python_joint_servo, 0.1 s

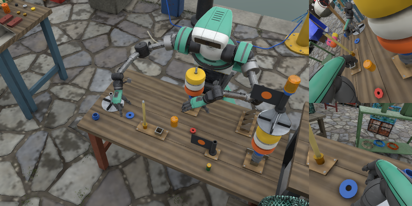R joints 74 64 -40 77 94 -56 7, 692 -382 53, 0 46 -89, 100 0 0, 71, tips 15 -12 123, 15 104 124, 6 43 79, -10 40 69, -22 37 66. L joints 103 36 -54 91 95 -85 -27, 608 67 185, 0 1 -100, -18 98 1, 96, tips 15 25 116, 21 -118 116, 4 -119 118, -12 -119 114, -27 -113 96. Torso joints 30. Base. Camera 1692 352 1523, -58 -30 -76, -44 90 -2
right.servo_j([1.289, 1.125, -0.690, 1.340, 1.642, -0.981, 0.114])
right.gripper.move(0.071)
right.move_thumb(0.015, -0.012, 0.123)
right.move_index(0.015, 0.104, 0.124)
right.move_middle(0.006, 0.043, 0.079)
right.move_ring(-0.010, 0.040, 0.069)
right.move_little(-0.022, 0.037, 0.066)
left.servo_j([1.803, 0.628, -0.949, 1.594, 1.661, -1.479, -0.478])
left.gripper.move(0.096)
left.move_thumb(0.015, 0.025, 0.116)
left.move_index(0.021, -0.118, 0.116)
left.move_middle(0.004, -0.119, 0.118)
left.move_ring(-0.012, -0.119, 0.114)
left.move_little(-0.027, -0.113, 0.096)
torso.move(0.030)
base.move(0.000, 0.000, 0.000)

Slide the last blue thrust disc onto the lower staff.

right.move_thumb(0.015, -0.011, 0.124)
right.move_middle(0.006, 0.044, 0.075)
right.move_ring(-0.010, 0.040, 0.067)
right.move_little(-0.021, 0.039, 0.060)
left.move_middle(0.004, -0.118, 0.118)
left.move_ring(-0.013, -0.119, 0.114)
left.move_little(-0.028, -0.116, 0.093)
